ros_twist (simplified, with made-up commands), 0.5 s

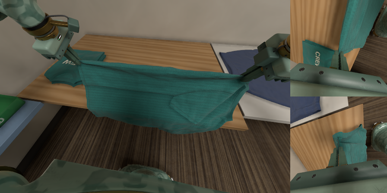R 491 -293 209, 30 0 -95, -95 0 -30, 5. L 491 329 210, 30 0 -95, -95 0 -30, 3. Base. Head 9 54. Camera 190 11 447, 58 9 -81, 15 -99 0

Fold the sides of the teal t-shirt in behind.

right_twist: {linear: {x: 0.000, y: 0.000, z: 0.000}, angular: {x: 0.00, y: 0.00, z: 0.00}}
right_gripper: {position: 0.003}
left_twist: {linear: {x: 0.000, y: 0.000, z: 0.000}, angular: {x: 0.00, y: 0.00, z: 0.00}}
left_gripper: {position: 0.002}
cmd_vel: {linear: {x: 0.003, y: 0.000}, angular: {z: 0.000}}
head: {pan: 0.00, tilt: 0.00}
